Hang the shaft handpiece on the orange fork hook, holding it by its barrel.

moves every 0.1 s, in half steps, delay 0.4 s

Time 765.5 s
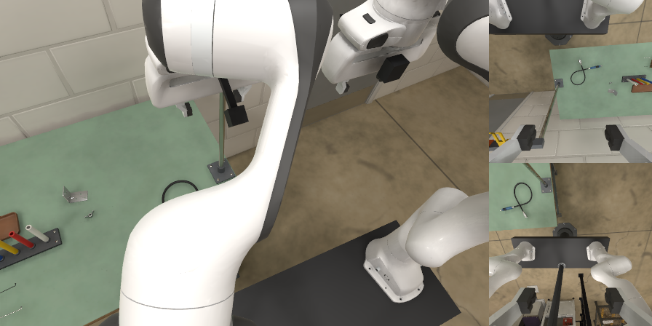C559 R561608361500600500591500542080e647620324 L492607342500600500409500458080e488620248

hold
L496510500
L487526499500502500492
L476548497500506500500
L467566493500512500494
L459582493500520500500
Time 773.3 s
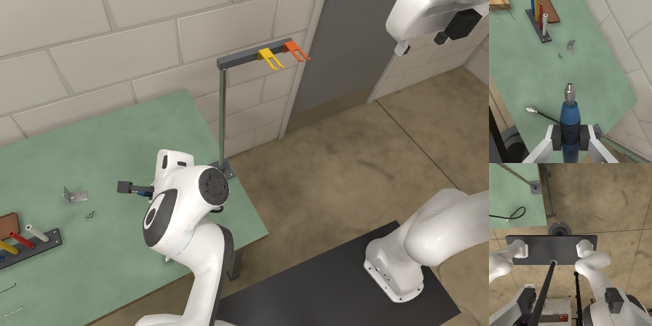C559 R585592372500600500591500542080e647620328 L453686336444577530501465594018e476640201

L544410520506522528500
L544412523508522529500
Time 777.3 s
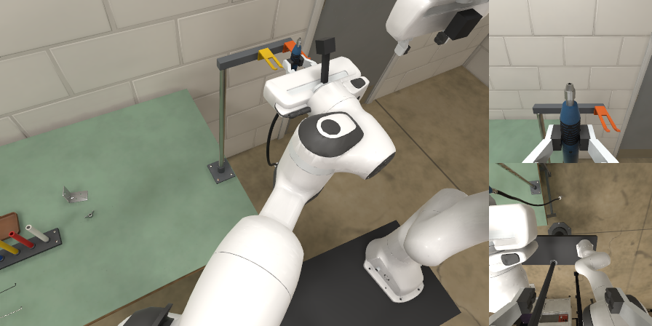C559 R585593372500600500591500542080e647620328 L531615385452500588588500548018e490621241

hold
hold
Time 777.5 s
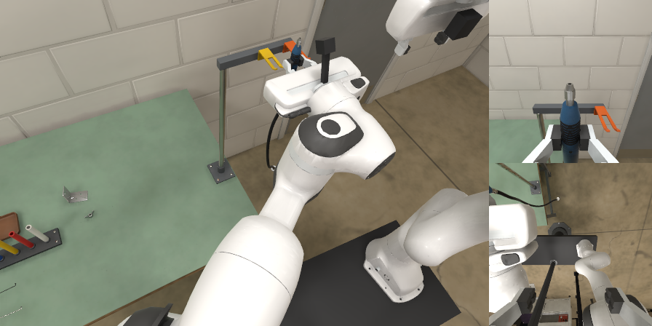C559 R585593372500600500591500542080e647620328 L531615385452500588588500548018e490621241

hold
hold
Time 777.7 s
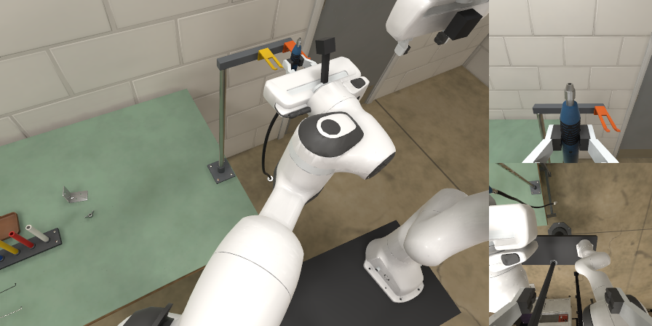C559 R585593372500600500591500542080e647620328 L531615385452500588588500548018e490621241

hold
hold
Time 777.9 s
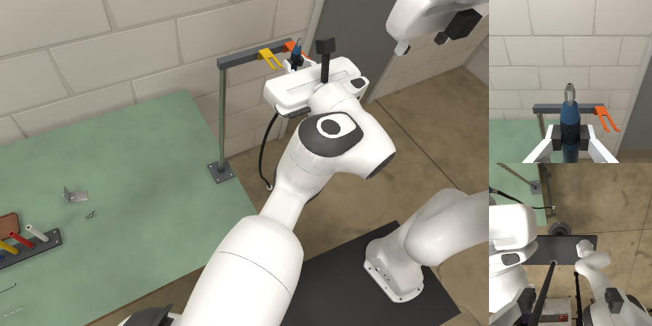C559 R585593372500600500591500542080e647620328 L531615385452500588588500548018e490621241

hold
hold
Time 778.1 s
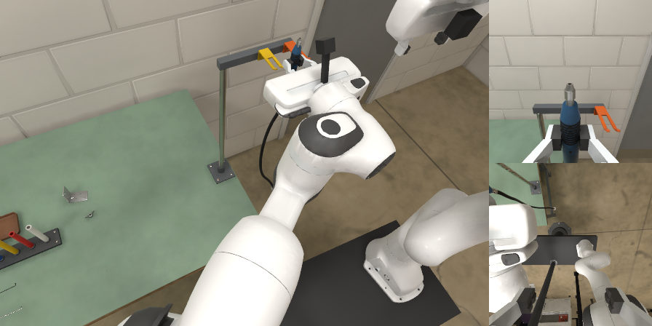C559 R585593372500600500591500542080e647620328 L531615385452500588588500548018e490621241

hold
hold
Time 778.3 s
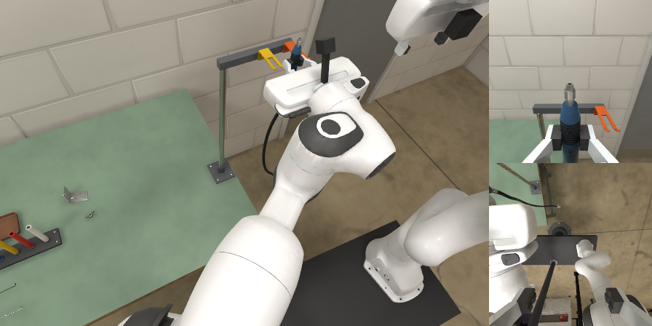C559 R585593372500600500591500542080e647620328 L531615385452500588588500548018e490621241

hold
hold
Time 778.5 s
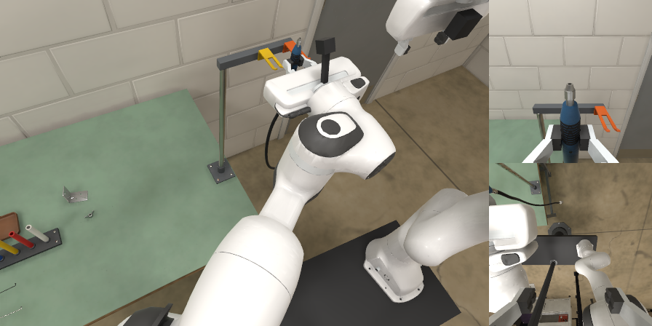C559 R585593372500600500591500542080e647620328 L531615385452500588588500548018e490621241

hold
hold
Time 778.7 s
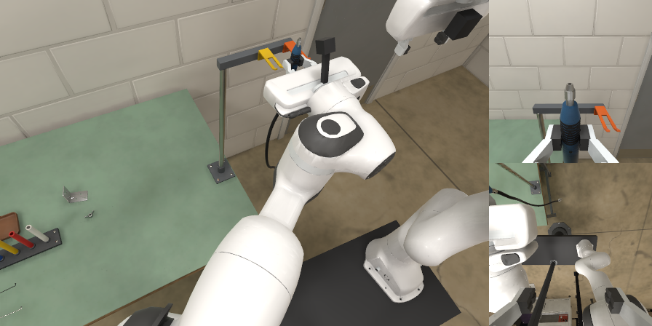C559 R585593372500600500591500542080e647620328 L531615385452500588588500548018e490621241

hold
hold
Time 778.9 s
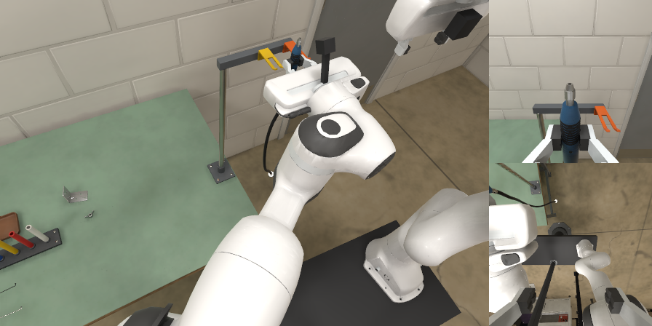C559 R585593372500600500591500542080e647620328 L531615385452500588588500548018e490621241

hold
hold
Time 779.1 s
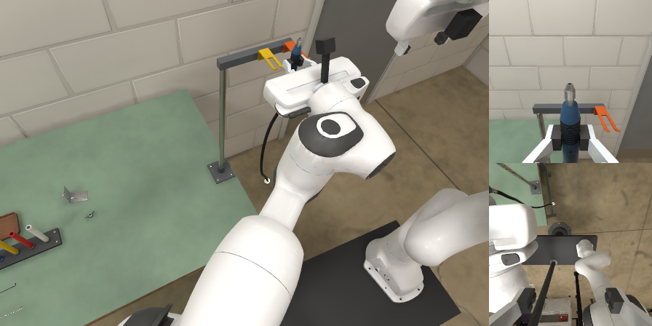C559 R585593372500600500591500542080e647620328 L531615385452500588588500548018e490621241

hold
hold
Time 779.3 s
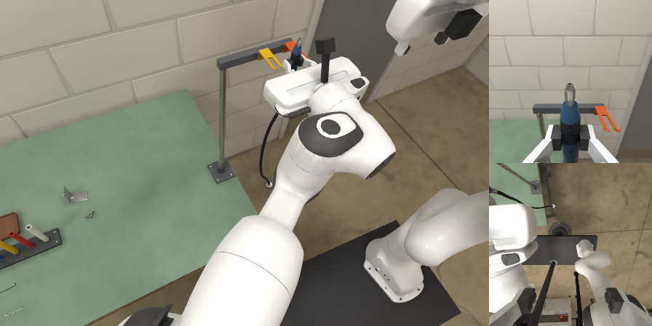C559 R585593372500600500591500542080e647620328 L531615385452500588588500548018e490621241

hold
L510500506
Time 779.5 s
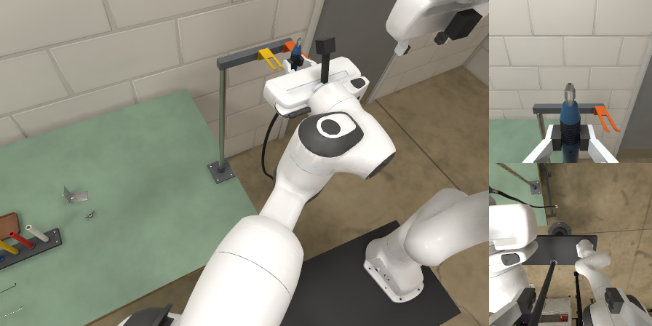C559 R585593372500600500591500542080e647620328 L531615385452500588588500548018e490621241

L524502515
L536504525
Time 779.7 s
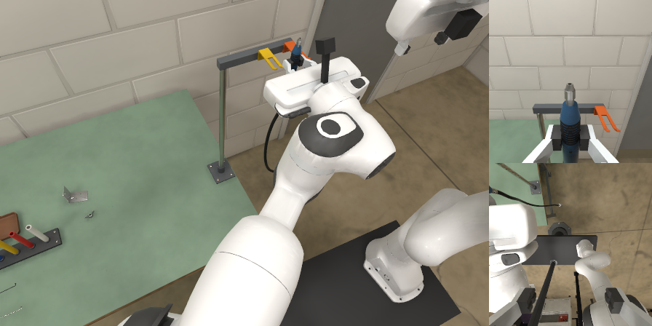C559 R585593372500600500591500542080e647620328 L531615385452500588588500548018e490621241

L544506532
L549506543
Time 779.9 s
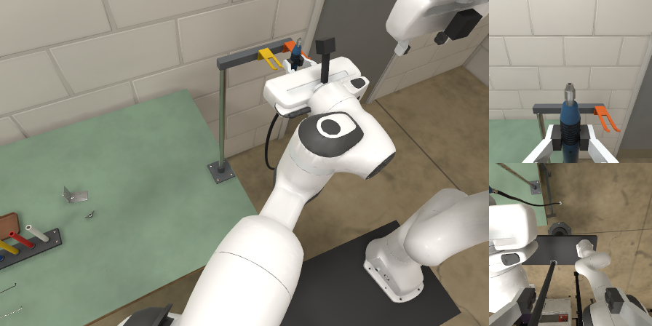C559 R585592372500600500591500542080e647620328 L531615385452500588588500548018e490621241

L547506549
L531506548
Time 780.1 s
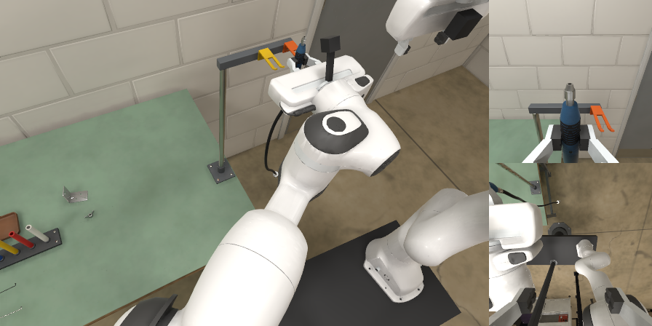C559 R585592372500600500591500542080e647620328 L533616387452500588588500548018e491621244

L511504542
L498502534
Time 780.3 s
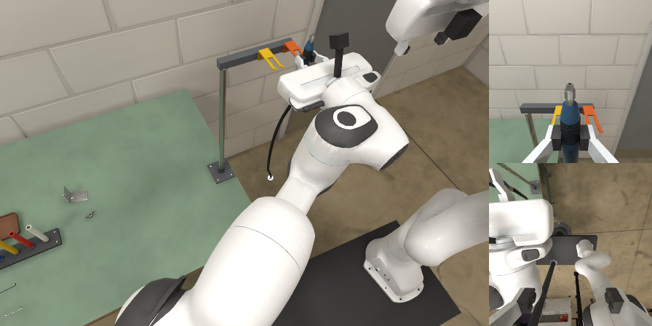C559 R585592372500600500591500542080e647620328 L540616391452501588588500548018e493620249

L490500527
L487500525
